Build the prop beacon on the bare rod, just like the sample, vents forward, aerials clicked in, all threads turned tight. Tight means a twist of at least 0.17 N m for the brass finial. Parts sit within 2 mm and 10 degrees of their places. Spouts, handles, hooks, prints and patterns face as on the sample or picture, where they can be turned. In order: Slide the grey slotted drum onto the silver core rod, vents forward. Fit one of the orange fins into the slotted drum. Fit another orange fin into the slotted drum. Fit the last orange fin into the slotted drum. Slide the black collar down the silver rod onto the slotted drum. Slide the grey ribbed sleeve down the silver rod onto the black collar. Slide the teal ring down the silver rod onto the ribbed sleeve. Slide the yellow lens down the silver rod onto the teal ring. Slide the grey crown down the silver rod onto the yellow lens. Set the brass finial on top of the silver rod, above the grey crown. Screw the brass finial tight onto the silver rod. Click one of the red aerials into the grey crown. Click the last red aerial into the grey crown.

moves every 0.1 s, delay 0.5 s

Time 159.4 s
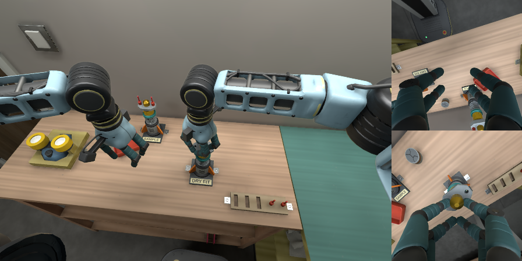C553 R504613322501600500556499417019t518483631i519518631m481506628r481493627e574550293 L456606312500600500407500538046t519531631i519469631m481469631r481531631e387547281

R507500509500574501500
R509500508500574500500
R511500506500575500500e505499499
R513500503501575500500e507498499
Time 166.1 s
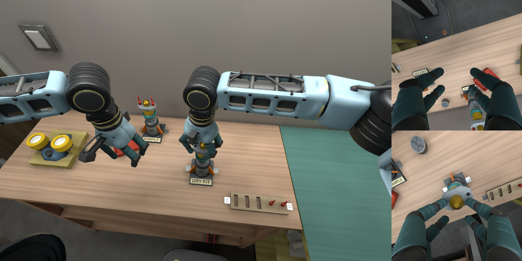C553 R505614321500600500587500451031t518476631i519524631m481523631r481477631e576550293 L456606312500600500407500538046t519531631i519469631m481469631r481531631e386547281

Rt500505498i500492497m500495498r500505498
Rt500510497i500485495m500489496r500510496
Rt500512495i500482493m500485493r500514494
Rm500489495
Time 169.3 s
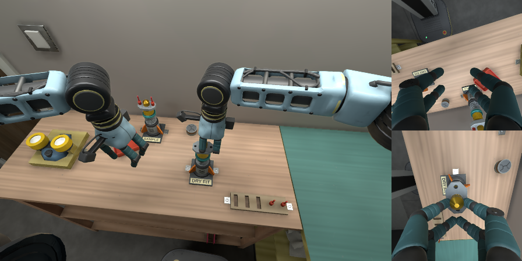C553 R512614323500600501536499593018t518483631i519518631m481505627r481493627e581547292 L456606312500600500407500538046t519531631i519469631m481469631r481531631e386547281

R495500498501540501500
R498499499500522501500
hold
hold
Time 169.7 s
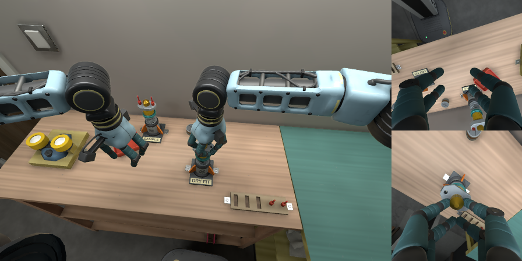C553 R509614320500600500597500524018t518483631i519518631m481505627r481493627e579545292 L456606312500600500407500538046t519531631i519469631m481469631r481531631e387546281

hold
R501500499500501500500t500509497i500486495m500496498r500504498
R501500499500500500500t500503499i500495498m500499499r500501499
R504499499500485500500t500499500i500501500m500501500r500499500
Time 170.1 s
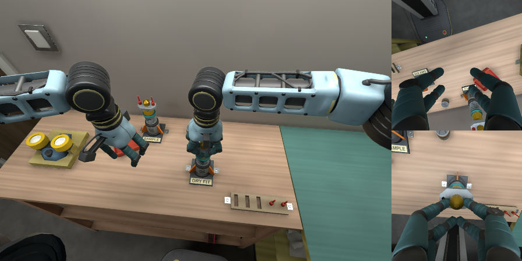C553 R508614320500600500600500497018t518483631i519517631m481506627r481493627e578546292 L456606312500600500407500538046t519531631i519469631m481469631r481531631e387546281

R507499500501467500500t500497500i500503500m500503500r500497500e504499499
R510499501501447500500t500495500i500505500m500505501r500495501e507499498
R511499503500435500500t500494500i500506500m500512502r500489502e507500498
R510500505500428500500t500496500i500503500m500512503r500489503e504501499
R509500507500425500500t500499500m500511503r500491503
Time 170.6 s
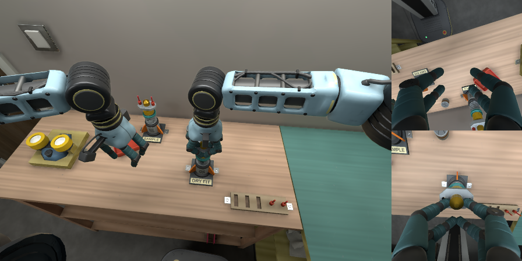C553 R508614320500600500600500498020t518482631i519518631m481506627r481492627e578546292 L456606312500600500407500538046t519531631i519469631m481469631r481531631e387546281

R507500509500425500500t500501500r500494502
R505499510500425500500m500504501
R502499510500425500500e497504501
R500499510500424500500r500498500e494503502
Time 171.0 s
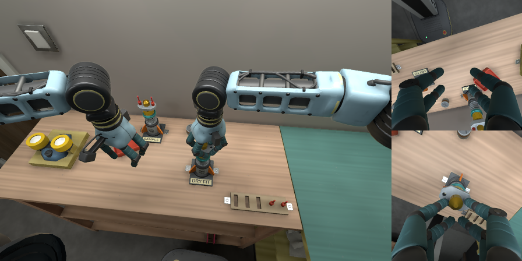C553 R510614321500600500584500555031t518476631i519523631m481514629r481485629e580546292 L456606312500600500407500538046t519531631i519469631m481469631r481531631e386547281

R497499509501424500500m500501500e491503503
R495499509501424500500e490503503
R492500507501425500500e489504503
R491499506500425500500e487501503
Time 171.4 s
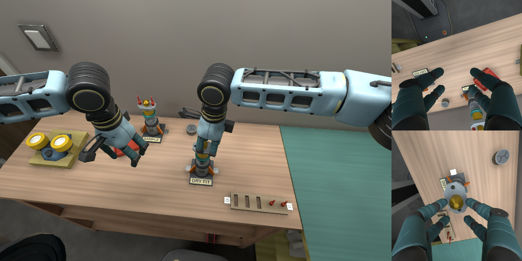C553 R512614325500600500500500600031t518476631i519524631m481522631r481478631e581547292 L456606312500600500407500538046t519531631i519469631m481469631r481531631e386546281

R490499503500425500500
R489499501500425500500
R489499498501425500500
R489499495501424500500e490501502
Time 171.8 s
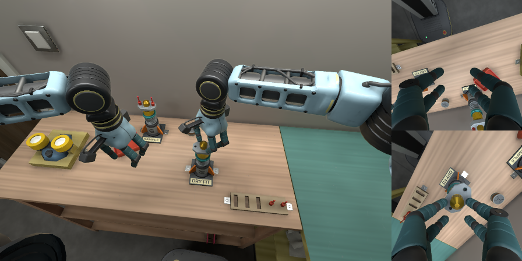C553 R511614328500600500423500564031t518476631i519524631m481523631r481477631e578549292 L456606312500600500407500538046t519531631i519469631m481469631r481531631e386547281

R491500492501424500500e494499501
R492499490500425500500
R494500489500425500500
R496500488500425500500
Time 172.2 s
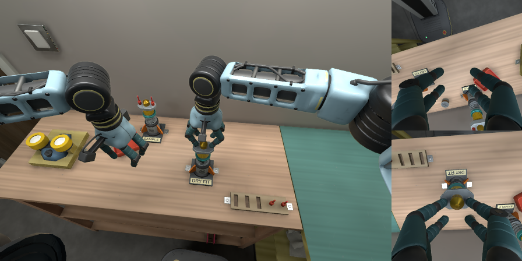C553 R507613329500600500402500482031t518476631i519524631m481523631r481476631e574549293 L456606312500600500407500538046t519531631i519469631m481469631r481531631e386546281

R499500487500425500500e501501500
R502499487500425500500e505499499
R504499487500425500500e506499499
R506499488500427500500e509500498
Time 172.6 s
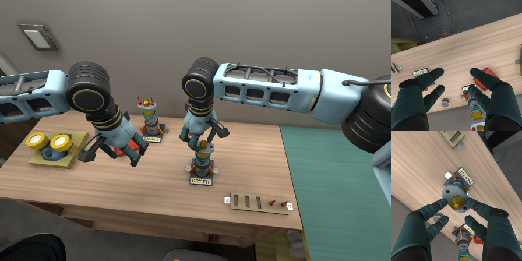C553 R504613327500600500443500418031t518476631i519524631m481523631r481476631e572549294 L456606312500600500407500538046t519531631i519469631m481469631r481531631e386546281

R507499491500437500500e509501498
R507499494500450500500e505499499
R504499496500469500500
hold
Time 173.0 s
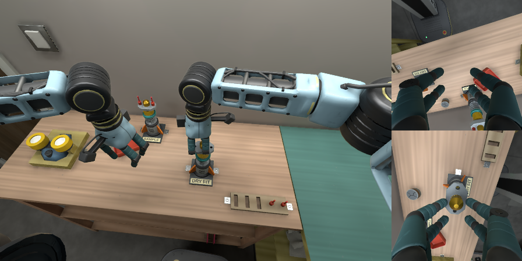C553 R504614323500600500537500407031t518476631i519524631m481523631r481476631e574550293 L456606312500600500407500538046t519531631i519469631m481469631r481531631e387547281

hold
hold
hold
Rt500505500i500494500m500495500r500505500
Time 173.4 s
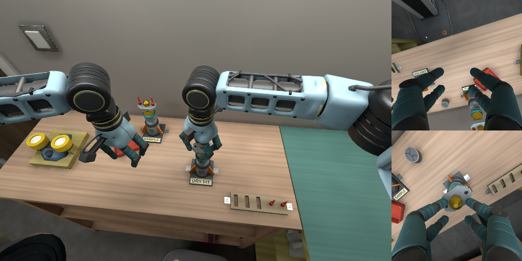C553 R505614321500600500583500444031t518476631i519524631m481523631r481476631e576550293 L456606312500600500407500538046t519531631i519469631m481469631r481531631e386547281

hold
Rt500505500i500494500m500495500r500505500
Rt500505500i500494500m500495500r500505500
Rt500501500i500498499m500499500r500501500
Rt500505498i500492497m500494498r500506498
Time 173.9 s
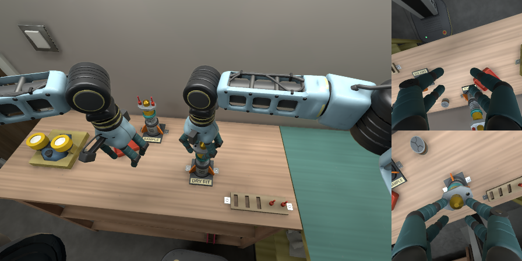C553 R505613321500600500587500450029t518477631i519523631m481522631r481477631e576549293 L456606312500600500407500538046t519531631i519469631m481469631r481531631e386547281

Rt500509496i500486494m500489495r500511495
Rt500511496i500482493m500486494r500514494
R501499499500503500500
R499499500500516500500t500511496i500482493m500494498
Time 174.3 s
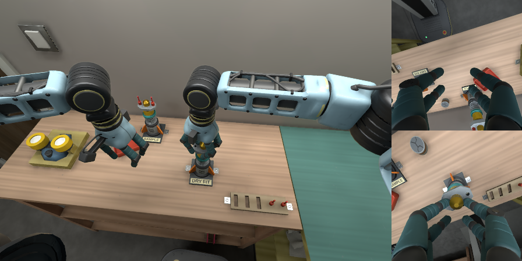C553 R505613321500600500587500450021t518481632i519519632m481517631r481483631e576549293 L456606312500600500407500538046t519531631i519469631m481469631r481531631e386547281

R497499502500533500500
R496499505501551500500
R495499507501564500500e490499502
R497499509501571500500e491500502
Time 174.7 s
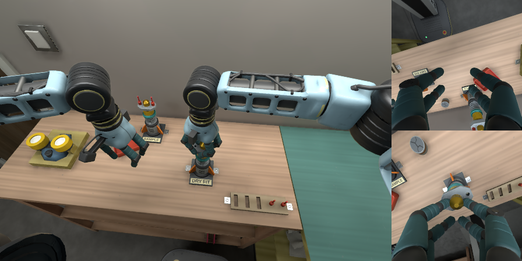C553 R505614321500600500586500450019t518482631i519517631m481506627r481493627e576550293 L456606312500600500407500538046t519531631i519469631m481469631r481531631e386547281

R499499510500574500500e493499501
R501499511500575501500e495500501
R504499511500576500500e495500501
R506499510500576500500e499500500
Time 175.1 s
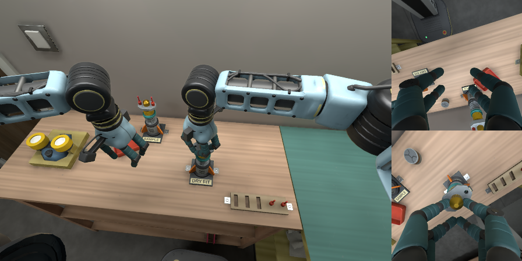C553 R504614322500600500560500420019t518482631i519517631m481506627r481493627e574550293 L456606312500600500407500538046t519531631i519469631m481469631r481531631e387546281

R509499508500576500500e501499500
R511499506501575500500e505499499
R512499504501575500500e506498499
R513499501500575500500e506497499
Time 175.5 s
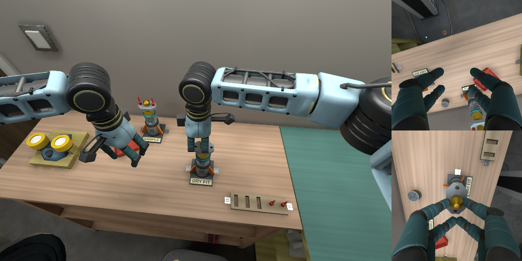C553 R503614326500600500479500402019t518482631i519517631m481506627r481493627e573550294 L456606312500600500407500538046t519531631i519469631m481469631r481531631e387547281

R513499499500575500500e509498498
R513500496500575500500e509497498
R512499494500575500500e509496498
R511499491500575500500
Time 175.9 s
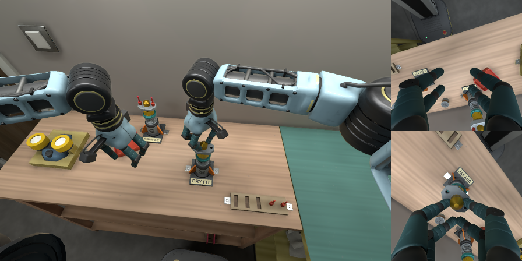C553 R506614329500600500406500465019t518483631i519517631m481506627r481493627e574550293 L456606312500600500407500538046t519531631i519469631m481469631r481531631e387547281

R509499490500576500500
R507500488500576500500
R505500487500576501500e507497498
R502499487500575501500e506497498
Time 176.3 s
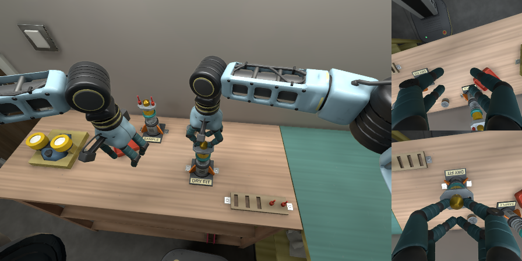C553 R510614329500600500413500549019t518483631i519517631m481506627r481493627e577548292 L456606312500600500407500538046t519531631i519469631m481469631r481531631e387547281

R499499487500575501500e502494499
R497499488499575500500
R494499489499575500500
R492499491500576500500
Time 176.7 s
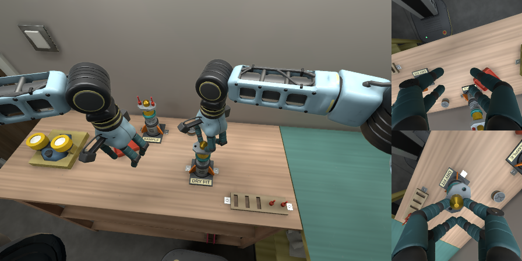C553 R512614326500600500483500599019t518483631i519517631m481506627r481493627e580548292 L456606312500600500407500538046t519531631i519469631m481469631r481531631e386547281

R491500492500574500500e492497502
R492500495500564500500
R493499497500549501500
R496499498500530501500
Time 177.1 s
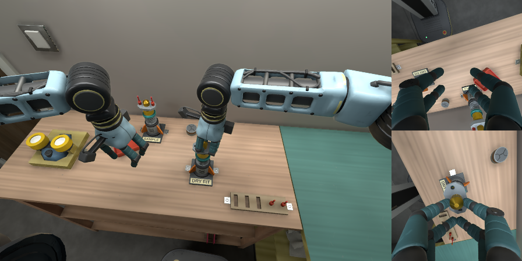C553 R511614322500600500565500576019t518482631i519517631m481506627r481493627e580546292 L456606312500600500407500538046t519531631i519469631m481469631r481531631e386546281

hold
R501499498500505500500
hold
hold
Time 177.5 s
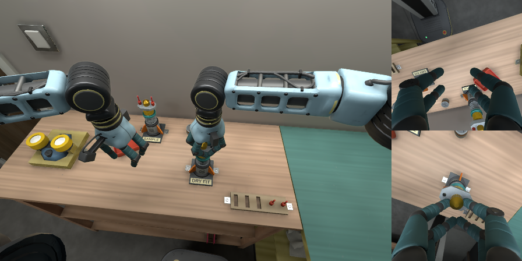C553 R508614320500600500600500510019t518482631i519517631m481506627r481493627e578545292 L456606312500600500407500538046t519531631i519469631m481469631r481531631e387546281

hold
R501499499501501500500t500505498i500491497m500498499r500502499
R501499499501500500500t499500500i500501500m500501500r500501500
R503499499500485500500t500498500i500502500m500502500r500498500
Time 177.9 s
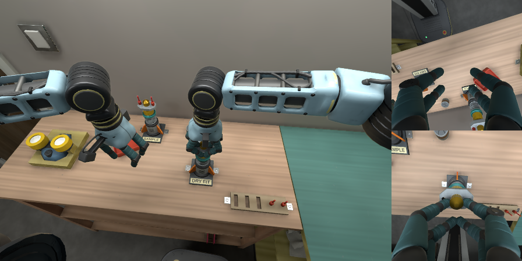C553 R508614320500600500600500497019t518482631i519517631m481506627r481493627e578545292 L456606312500600500407500538046t519531631i519469631m481469631r481531631e386546281

R506500499500466500500t500496500i500504500m500504500r500496500
R509500501500447500500t501495500i500505500m500510502r500491502e507500498
R511500503500435500500m500512503r500489503
R511499505500428500500t500499500m500511503r500490503
R509499507500425500500i500501500m500508502r500492502
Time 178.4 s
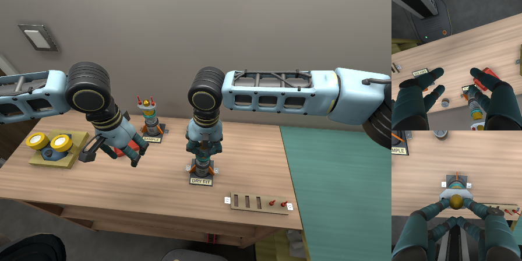C553 R508614320500600500600500497021t518481631i519518631m481507627r481493627e578545292 L456606312500600500407500538046t519531631i519469631m481469631r481531631e386546281

R507499509500425500500t500501500e501503500
R505499510500425500500r500497501e500502500
R502500510500425500500r500498501e497502501
R500499510500424500500e494503502
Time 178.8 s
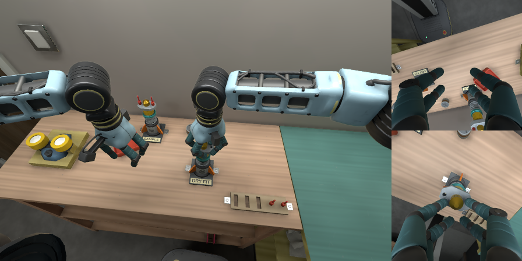C553 R510614321500600500584500554031t518476631i519523631m481517629r481484629e580546292 L456606312500600500407500538046t519531631i519469631m481469631r481531631e386546281

R497499510500424500500e493504502
R495500509500424500500e489502503
R493499507501425500500
R491499506501425500500
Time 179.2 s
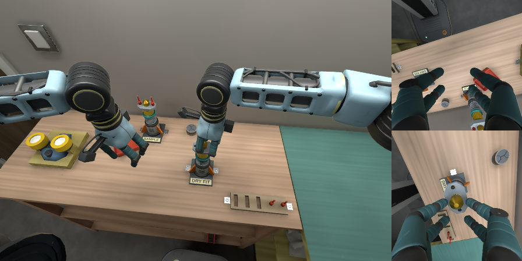C553 R512614325500600500501500600030t518477631i519524631m481522631r481478631e580547292 L456606312500600500407500538046t519531631i519469631m481469631r481531631e386547281

R490499503501425500500
R489499501500424500500e489503502
R489500498500424500500e489501502
R489499495500424500500e490501502
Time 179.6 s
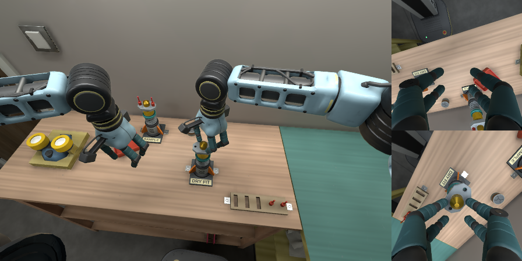C553 R511614328500600500431500572030t518477631i519524631m481522631r481477631e577548292 L456607312500600500407500538046t519531631i519469631m481469631r481531631e386547281

R491499493500425500500e494503501
R492499491500425500500e494501501
R494500489501425500500e499501500
R496500487501424500500e500501500
